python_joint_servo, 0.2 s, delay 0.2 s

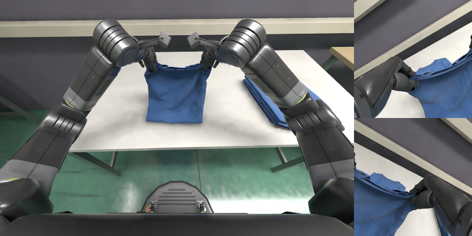R joints 69 31 -49 115 34 -94 63, 544 -101 231, 25 16 -95, 97 -6 25, 0, tips 16 41 124, 23 53 126, 3 49 126, -12 46 122, -27 49 109. L joints 64 24 -41 113 28 -97 55, 547 88 231, 25 -17 -95, -97 -4 -25, 0, tips 16 -38 125, 22 -52 126, 3 -51 127, -12 -47 122, -28 -49 109. Torso joints 258. Base. Head 0 52. Camera 102 0 535, 56 0 -83, 0 -100 0
right.servo_j([1.210, 0.539, -0.852, 1.999, 0.585, -1.641, 1.096])
right.gripper.move(0.000)
right.move_thumb(0.016, 0.041, 0.124)
right.move_index(0.023, 0.053, 0.126)
right.move_middle(0.003, 0.049, 0.126)
right.move_ring(-0.012, 0.046, 0.122)
right.move_little(-0.027, 0.049, 0.109)
left.servo_j([1.110, 0.422, -0.716, 1.979, 0.493, -1.692, 0.964])
left.gripper.move(0.000)
left.move_thumb(0.016, -0.038, 0.125)
left.move_index(0.022, -0.052, 0.126)
left.move_middle(0.003, -0.051, 0.127)
left.move_ring(-0.012, -0.047, 0.122)
left.move_little(-0.028, -0.049, 0.109)
torso.move(0.258)
base.move(0.000, 0.000, 0.000)
head.move(0.002, 0.906)

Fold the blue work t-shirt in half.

right.servo_j([1.250, 0.435, -0.861, 1.694, 0.662, -1.594, 0.996])
right.move_thumb(0.021, 0.083, 0.100)
right.move_index(0.018, 0.025, 0.112)
right.move_middle(0.005, 0.035, 0.118)
right.move_ring(-0.012, 0.047, 0.122)
right.move_little(-0.027, 0.050, 0.109)
left.servo_j([1.167, 0.365, -0.707, 1.668, 0.597, -1.622, 0.827])
left.move_thumb(0.022, -0.083, 0.099)
left.move_index(0.018, -0.025, 0.113)
left.move_middle(0.005, -0.036, 0.118)
left.move_little(-0.028, -0.050, 0.109)
head.move(0.002, 0.905)
